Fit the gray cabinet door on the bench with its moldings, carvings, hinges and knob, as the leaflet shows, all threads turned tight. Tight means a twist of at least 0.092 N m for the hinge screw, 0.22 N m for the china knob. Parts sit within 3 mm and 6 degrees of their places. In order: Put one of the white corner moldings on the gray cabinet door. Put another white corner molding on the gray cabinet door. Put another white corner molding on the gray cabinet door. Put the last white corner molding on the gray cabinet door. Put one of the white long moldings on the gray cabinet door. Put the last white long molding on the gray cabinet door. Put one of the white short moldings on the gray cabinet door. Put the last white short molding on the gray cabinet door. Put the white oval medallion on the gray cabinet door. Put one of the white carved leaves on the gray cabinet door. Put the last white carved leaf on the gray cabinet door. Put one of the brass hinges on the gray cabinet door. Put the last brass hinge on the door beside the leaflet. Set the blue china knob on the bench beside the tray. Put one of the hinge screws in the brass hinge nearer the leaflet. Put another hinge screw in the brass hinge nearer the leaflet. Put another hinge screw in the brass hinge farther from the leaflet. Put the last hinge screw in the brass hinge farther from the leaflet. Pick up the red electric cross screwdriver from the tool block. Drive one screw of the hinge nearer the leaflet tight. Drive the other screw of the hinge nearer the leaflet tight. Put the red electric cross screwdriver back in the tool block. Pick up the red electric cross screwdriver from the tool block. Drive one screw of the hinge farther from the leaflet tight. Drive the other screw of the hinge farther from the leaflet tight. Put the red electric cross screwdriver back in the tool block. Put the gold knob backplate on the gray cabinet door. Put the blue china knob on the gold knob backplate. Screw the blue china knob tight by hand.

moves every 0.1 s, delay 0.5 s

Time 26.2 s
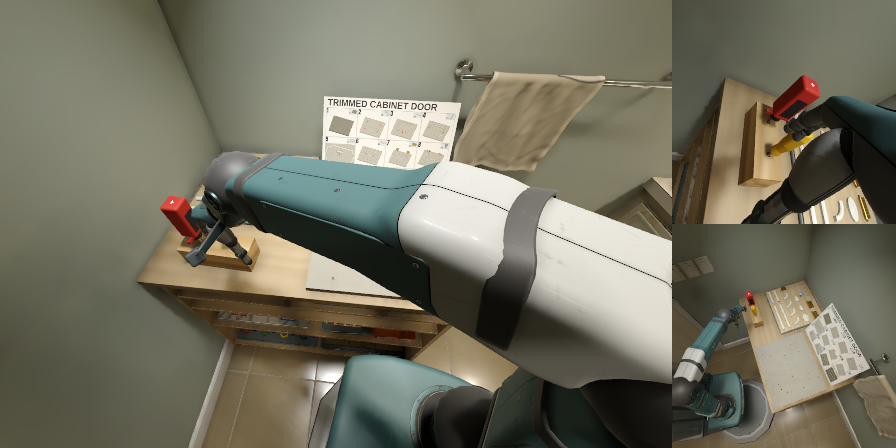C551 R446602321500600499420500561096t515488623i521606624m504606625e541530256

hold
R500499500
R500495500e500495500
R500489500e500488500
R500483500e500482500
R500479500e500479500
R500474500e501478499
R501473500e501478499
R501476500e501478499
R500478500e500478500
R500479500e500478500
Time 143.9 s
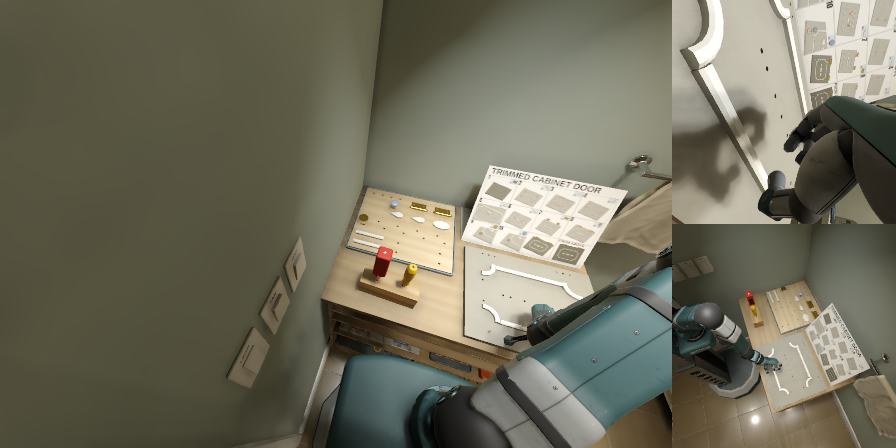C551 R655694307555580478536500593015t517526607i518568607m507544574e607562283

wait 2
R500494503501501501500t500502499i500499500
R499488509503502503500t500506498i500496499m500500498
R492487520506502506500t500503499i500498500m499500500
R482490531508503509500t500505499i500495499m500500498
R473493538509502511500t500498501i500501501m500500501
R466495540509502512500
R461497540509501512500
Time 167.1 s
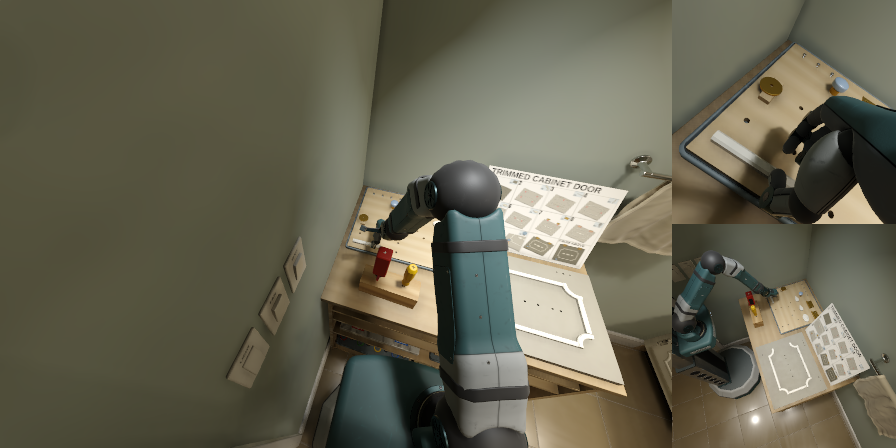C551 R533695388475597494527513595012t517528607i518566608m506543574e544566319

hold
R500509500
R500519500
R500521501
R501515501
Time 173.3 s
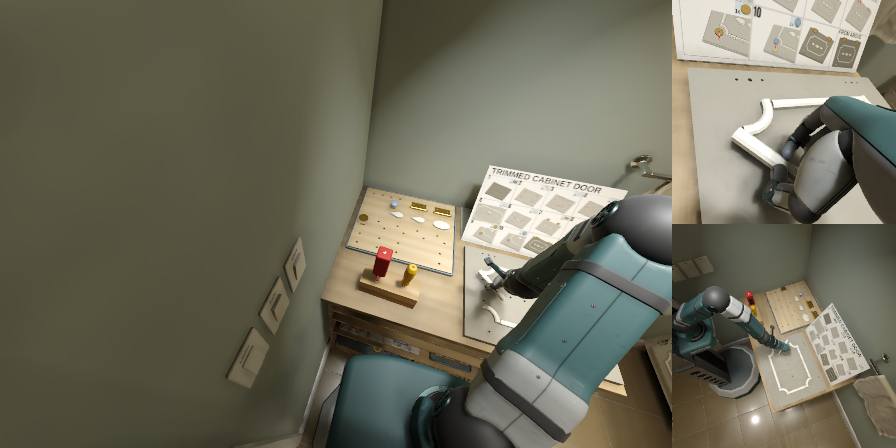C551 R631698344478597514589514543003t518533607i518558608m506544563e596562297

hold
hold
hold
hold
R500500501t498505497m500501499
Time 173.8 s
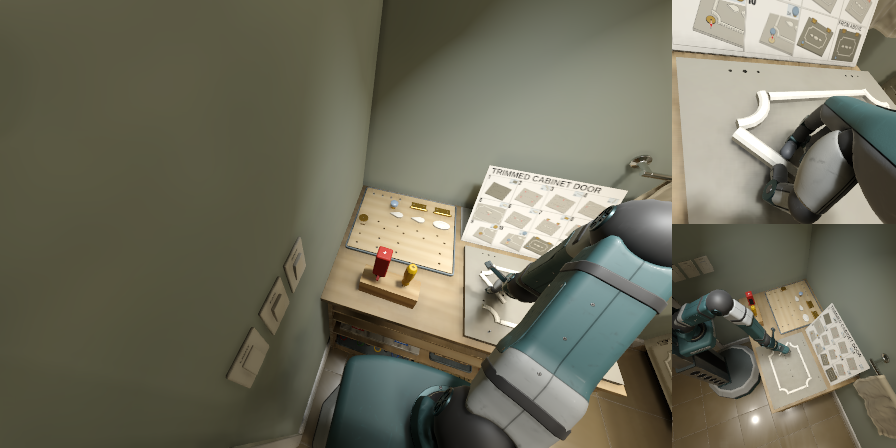C551 R632701343479597515590513542003t518533607i518558608m506544563e598565298

R501500501
R502500501
R502501501
R502501501
R502501501
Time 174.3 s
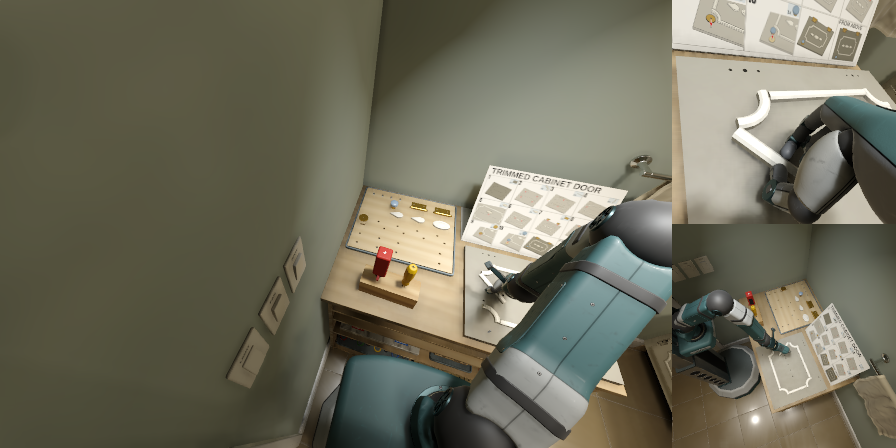C551 R632701343479597515590513542003t518533607i518558608m506544563e598565298

R502501501
R502502501
R501502500
R499503500
hold
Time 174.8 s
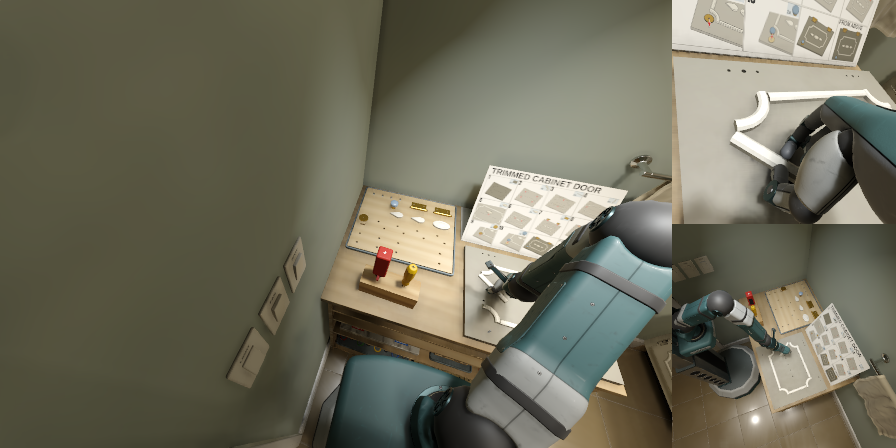C551 R633702343479597515590513542003t517533607i518558609m506545563e599565298

hold
R499502499503505501500
R498501498506510503500
R496501498508513504500
R495501497510514503500
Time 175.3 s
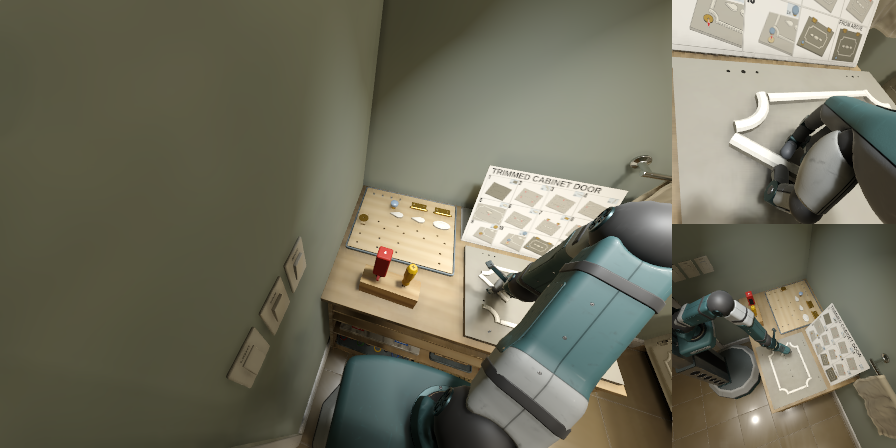C551 R634702344479597515590513542003t517533607i518558608m506545563e599566299

R494501497511515503500
R494502498512514503500
R495502498513514503500
R495502498513513502500
R495502498514512502500
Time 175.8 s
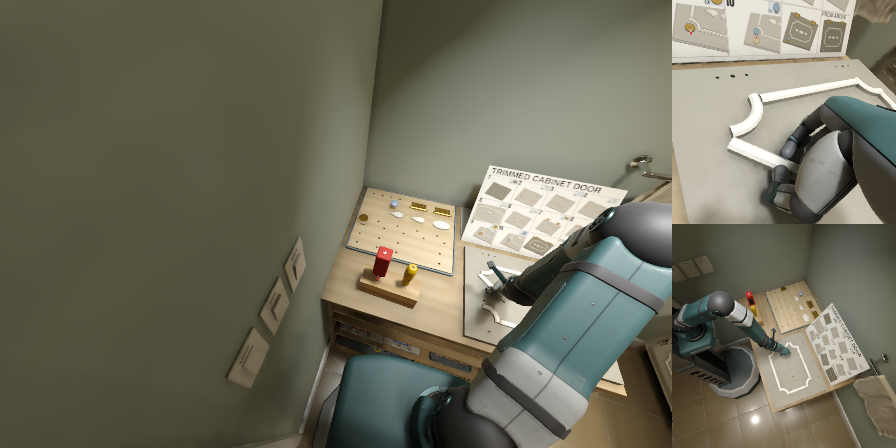C551 R633702344478594526594513530003t516533607i518558608m506545563e599566298

R495502498514511501500
R493501499510507501500
R492501500505503501500
R492501501502500500500
R493501501
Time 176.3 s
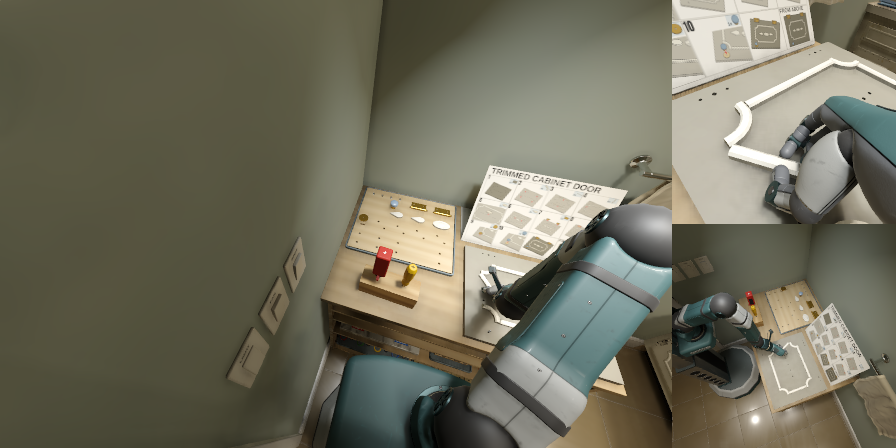C551 R631702343485583554599513508003t516533607i518558608m506545563e600569300

R493501502500499500500
R494501502
R495501502500499500500
R496502502
R496502502
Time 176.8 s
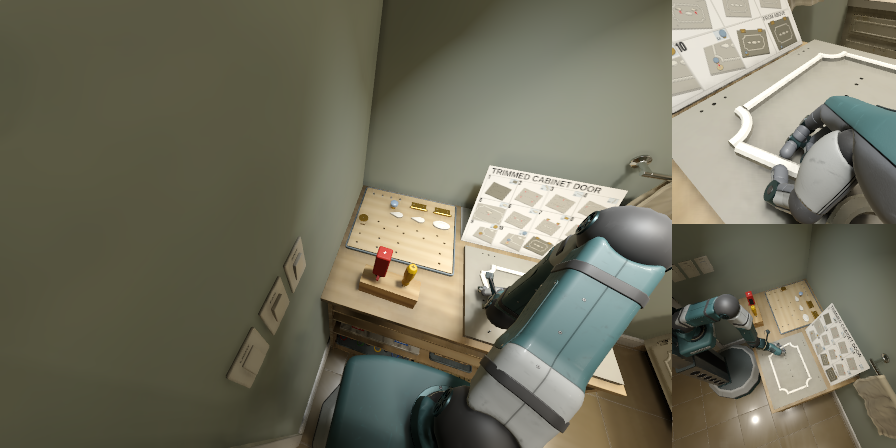C551 R628702343488577562599513503004t517533607i518558608m506545563e600572302

R496503502499499500500
R496504502
R497505502
hold
hold
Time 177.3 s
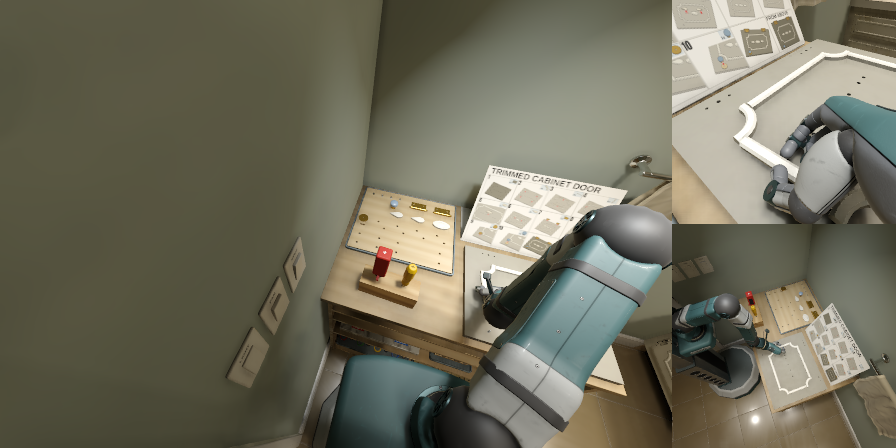C551 R626702344487577562599513504004t517533607i518558607m506545563e600572303

R498502501t499506496i501494500
R498501501
R497502502
hold
R497503503500499500500
hold
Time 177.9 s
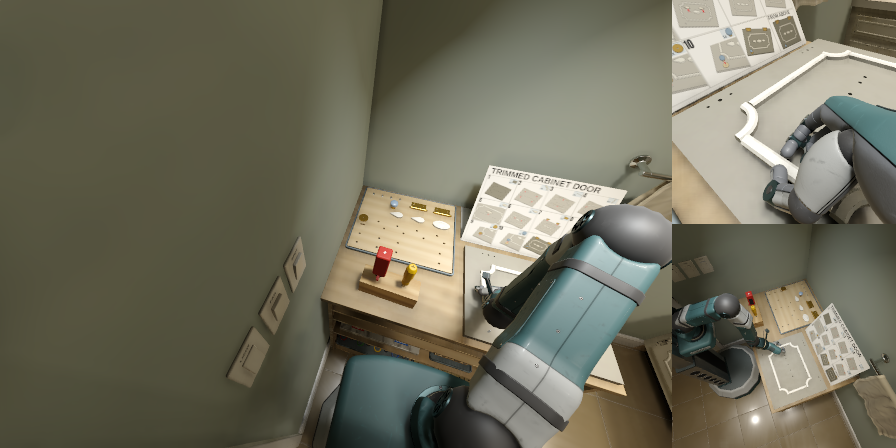C551 R626702344487577562599513505004t517533607i519558606m506545563e600572303

R498503502
R498504502
hold
hold
Rt500503498i500497500
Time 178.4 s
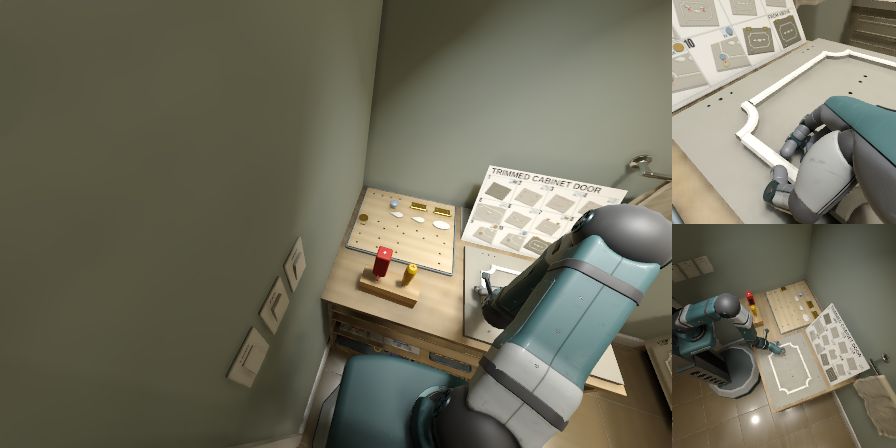C551 R625702344487577562599513505004t517533607i519558608m506545563e600572303

Rt500500501i500499500
R498503502t500498500i500502500
Rt500495501i500504500
Rt499492499i499508500m500499503
Rt500495499i499508500m500499506
R501500500500500500500t500498499i499506501
Ri499502501m500500506
Ri499499501m500500505
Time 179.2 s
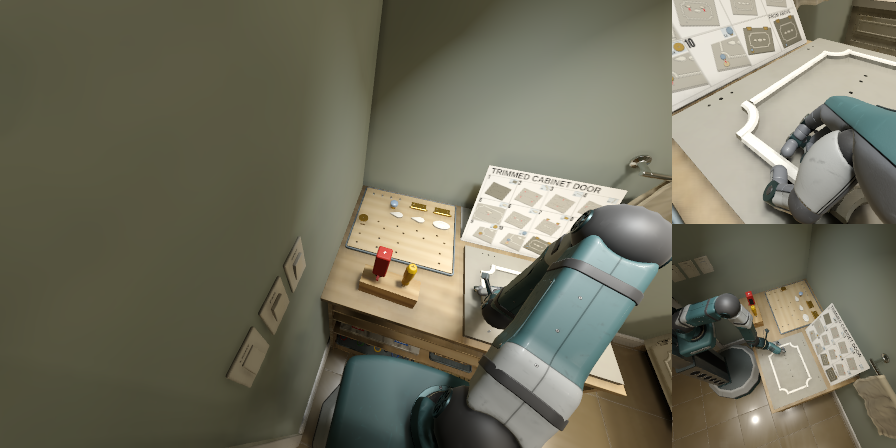C551 R625702344487577562599513505006t517531607i519560607m506545563e600572304

R500498500i500499500m500499505
R500495500
R500492500
R500488500
R500483500
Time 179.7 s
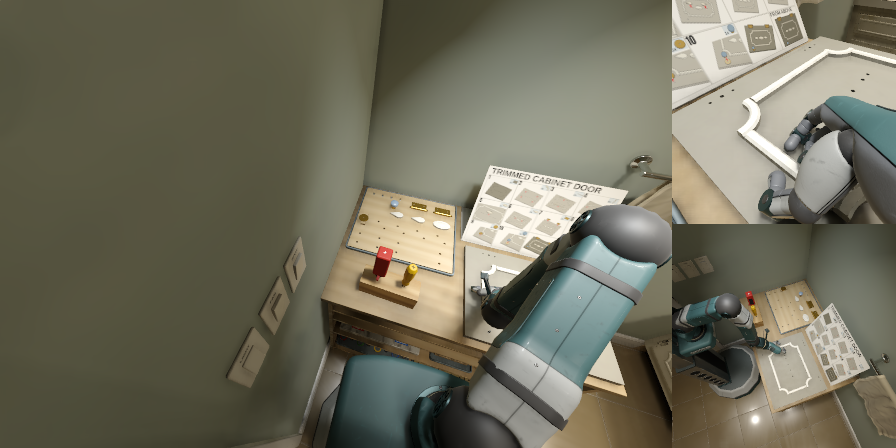C551 R625703344487577562599513505015t517526607i517569608m506544570e600572303

R500484500
R499491500
hold
hold
R500500501
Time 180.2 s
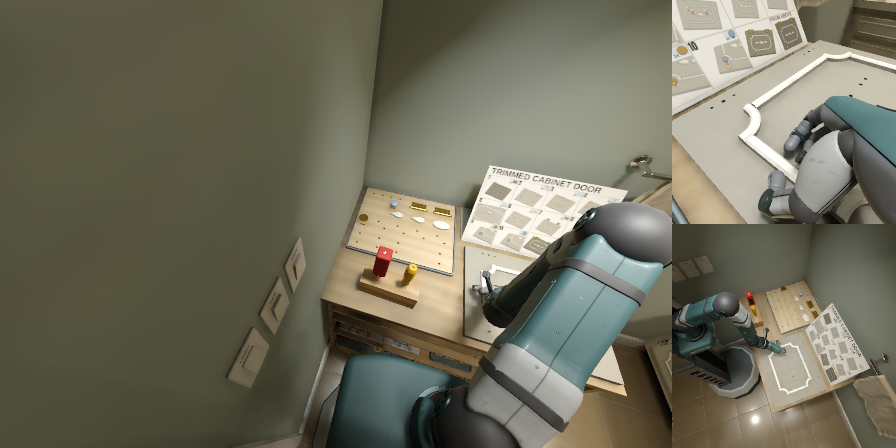C551 R625699344487577562599513505015t517526607i517568608m506543574e598568301

R500496501499499500500t498490501i499511500
R500490502498497499500
R499487506496494497500
R497488513493489495500
R496492519492486493500
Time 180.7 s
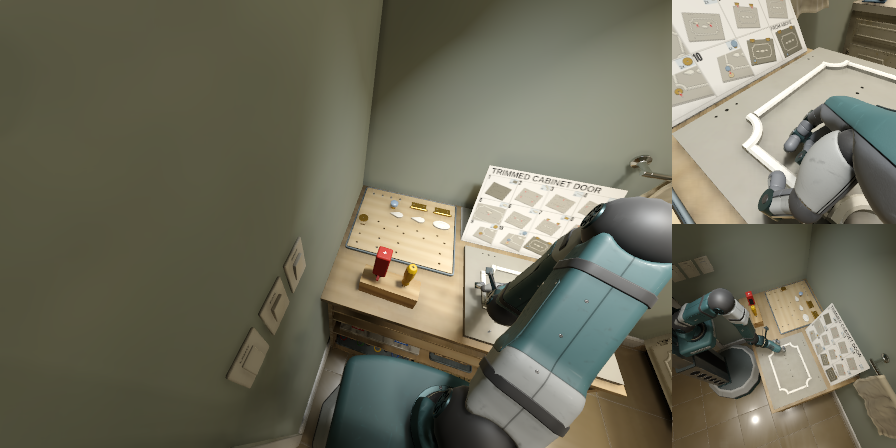C551 R625695344487577562599513505014t517526607i517568608m506543574e597565300

R495494523492485493500t501499500
R494496525492485494500
R494497526492484494500
R494498527492484493500
R493498529493484493500
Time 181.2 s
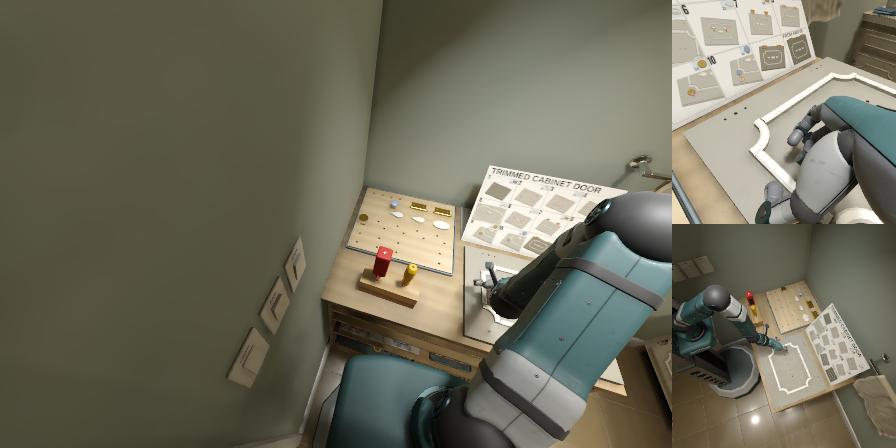C551 R625691347485582556599510513029t515516608i516579608m506543574e594561299

R493499529493484493500
R493500530493484493500
R492501531493485494500
R492501532493485494500
R491501532494484493500
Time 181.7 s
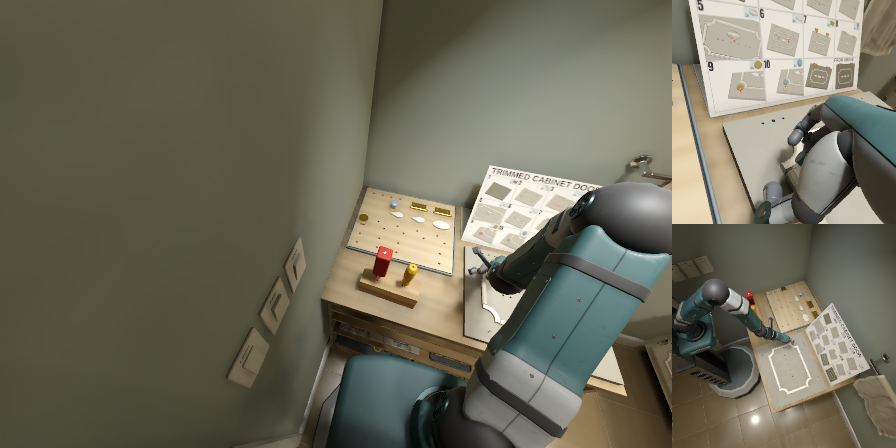C551 R622689359482591538592502540030t516516608i516579608m506543574e589560301

R491501532494484493500
R491502534494484493500
R491503535494484493500
R490504536495484493500
R490504537495484493500
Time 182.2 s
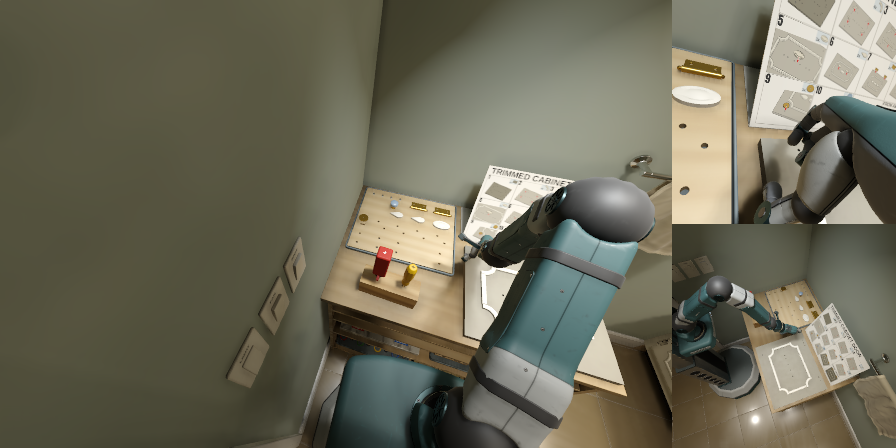C551 R618690374485597521577498564030t516516608i516579608m506543574e585563307

R490505537495484493500
R489506538496485494500
R491506534497488495500
R492506527499492497500
R494505520500496498500
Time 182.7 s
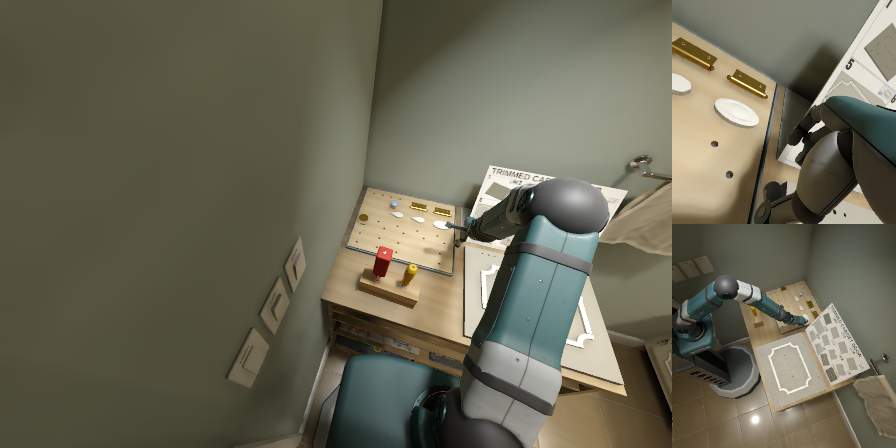C551 R614691391494600506554498584030t516516608i516579608m506543574e582569314

R496504515500498499500
R497503510500499500500
R498502505
hold
hold
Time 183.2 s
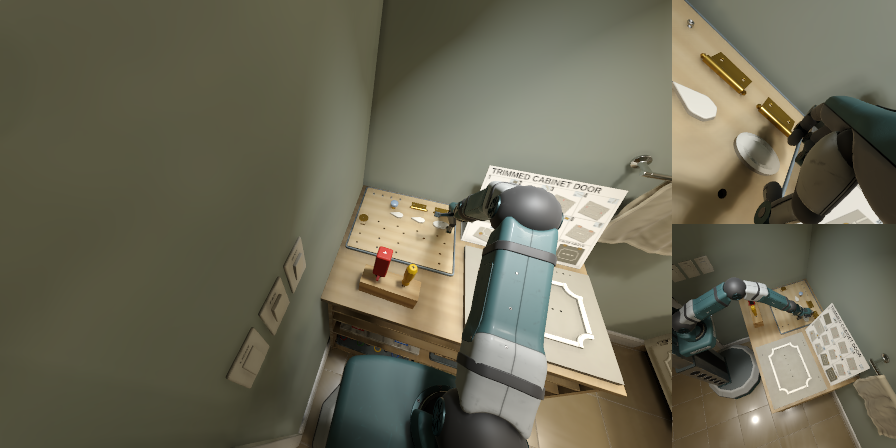C551 R610694408503600498533501594030t516516608i516579608m506543574e579581322

hold
R501509499
R502518499
R501520500
R500515500
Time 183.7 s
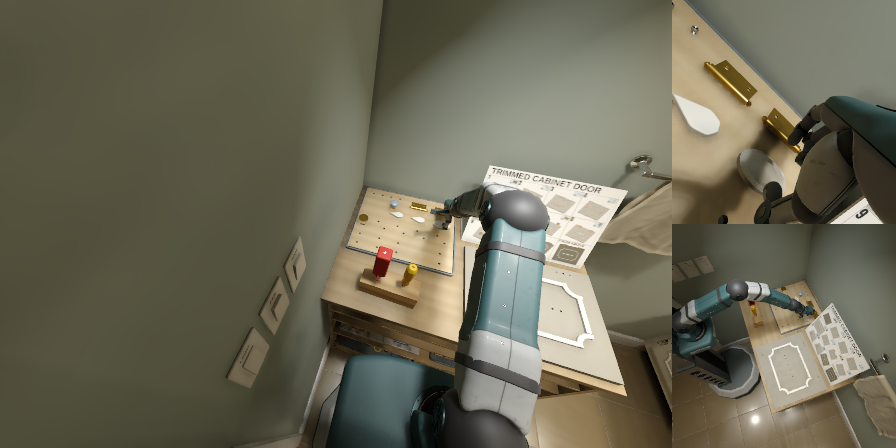C551 R609696413503600498531501595030t516516608i516579608m506543574e578585324

R500509500
R500505500
hold
hold
R500500499
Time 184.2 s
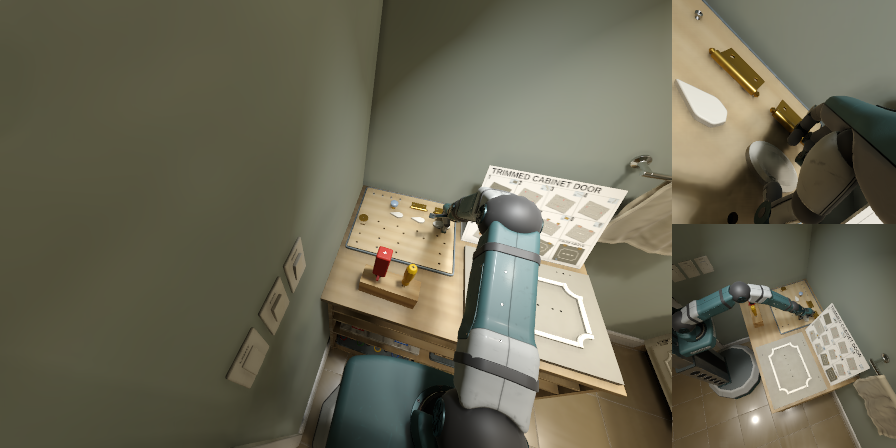C551 R609702413503600498531501595030t516516608i516579608m506543574e579589325

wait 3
Rt500504499i500495500
hold
hold
Rt501504500i501495500
Ri501495500
Ri501495500
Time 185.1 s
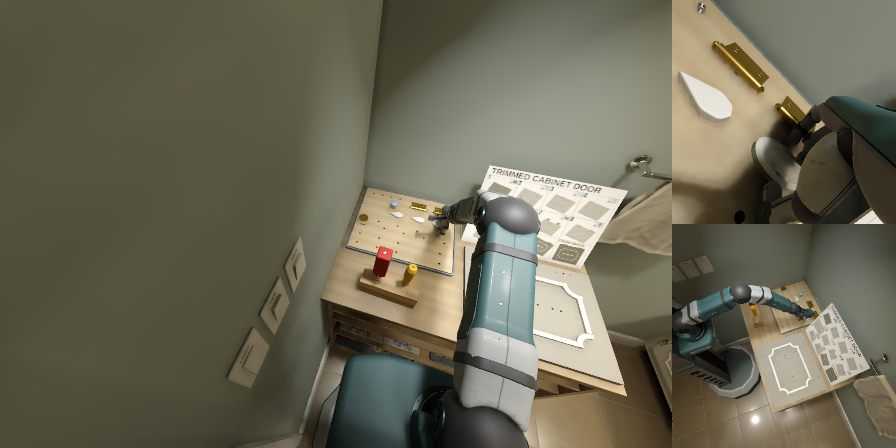C551 R609704413503600498531500595030t516516608i516579608m506543574e579591326

Rt500499499i500499499
Rt499501499i500497499m500500499
Rt499502499m500500497
Rt500504499i500496499
Rt500504499m500500497
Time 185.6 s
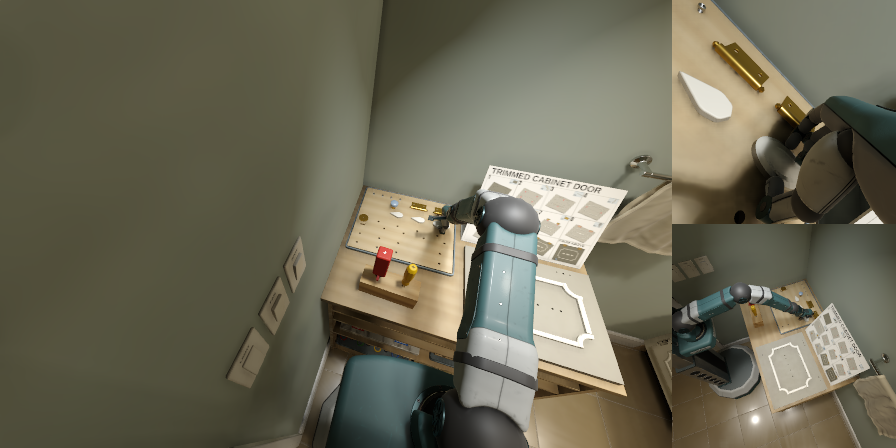C551 R609704413503600498531500595022t517521607i517572608m506543574e579591326

Rm500500497
Rm500500497
R500499500
R500495500
R501491500
